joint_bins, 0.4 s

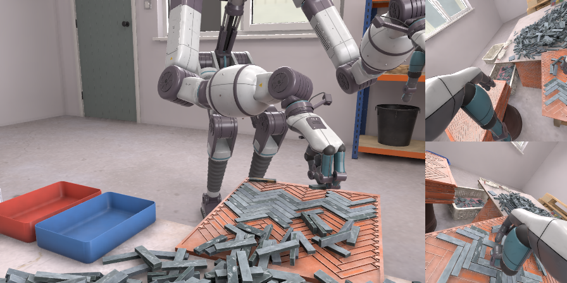R joints 58 13 -28 86 2 -61 33, 832 -98 64, 7 5 -100, 100 -5 7, 2, tips 24 40 133, 27 69 136, 9 56 79. L joints 61 19 -17 104 14 -86 20, 807 195 247, 0 0 -100, -100 0 0, 119, tips 21 14 152, 30 -130 154, 6 -130 154. Torso joints 251. Camera 1502 -566 357, -93 29 -23, 29 96 0

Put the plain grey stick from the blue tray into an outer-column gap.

145 123 94 106 125 138 155 0 128 128 128 128 128 128 128 128 128 128 128 128 128 128 128 128 255 128 128 128 128 128 128 128 128 128 128
